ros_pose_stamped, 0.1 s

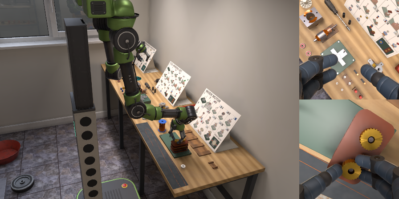R 430 -158 96, 1 0 -100, 59 -81 0, 17, tips 0 -17 144, 12 17 145, -12 19 146. L 438 546 404, 32 27 -91, 73 -68 5, 32, tips 0 25 145, 12 -24 147, -12 -24 147. Base. Camera -197 -1322 1074, 31 83 -47, 94 -34 3
right_pose: {position: {x: 0.4303, y: -0.1582, z: 0.0958}, orientation: {x: 0.951, y: 0.309, z: 0.003, w: 0.001}}
right_gripper: {position: 0.0175}
right_thumb: {thumb_x: 0.0000, thumb_y: -0.0170, thumb_z: 0.1435}
right_index: {index_x: 0.0115, index_y: 0.0166, index_z: 0.1451}
right_middle: {middle_x: -0.0115, middle_y: 0.0185, middle_z: 0.1456}
left_pose: {position: {x: 0.4381, y: 0.5455, z: 0.4035}, orientation: {x: -0.893, y: -0.394, z: -0.207, w: 0.062}}
left_gripper: {position: 0.0315}
left_thumb: {thumb_x: 0.0000, thumb_y: 0.0246, thumb_z: 0.1454}
left_index: {index_x: 0.0115, index_y: -0.0237, index_z: 0.1465}
left_middle: {middle_x: -0.0115, middle_y: -0.0243, middle_z: 0.1469}
base: {forward: 0.0000, left: 0.0000, turn_left: 0.000}

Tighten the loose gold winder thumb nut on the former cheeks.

right_pose: {position: {x: 0.4308, y: -0.1582, z: 0.0959}, orientation: {x: 1.000, y: 0.024, z: 0.003, w: 0.002}}
right_gripper: {position: 0.0025}
right_thumb: {thumb_x: 0.0000, thumb_y: -0.0031, thumb_z: 0.1386}
right_index: {index_x: 0.0115, index_y: 0.0052, index_z: 0.1414}
right_middle: {middle_x: -0.0115, middle_y: 0.0050, middle_z: 0.1411}
left_pose: {position: {x: 0.4375, y: 0.5451, z: 0.4039}, orientation: {x: -0.893, y: -0.394, z: -0.207, w: 0.062}}
left_gripper: {position: 0.0314}
left_thumb: {thumb_x: 0.0000, thumb_y: 0.0240, thumb_z: 0.1454}
left_index: {index_x: 0.0115, index_y: -0.0238, index_z: 0.1464}
left_middle: {middle_x: -0.0115, middle_y: -0.0243, middle_z: 0.1470}
base: {forward: 0.0001, left: 0.0000, turn_left: 0.000}
